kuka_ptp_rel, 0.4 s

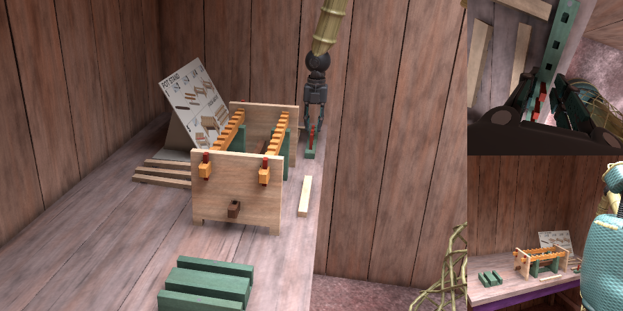R joints 133 26 -18 115 -13 -13 76, 567 -502 72, 0 1 -100, -100 6 0, 30. Torso joints 726. Base. Camera 610 1066 621, 14 -91 -40, -99 -16 0

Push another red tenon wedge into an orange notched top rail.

PTP_REL {A1 -0.08, A2 0.05, A3 0.01, A4 -0.10, A5 -0.01, A6 -0.07, A7 -0.02}
GRIP(0.0)
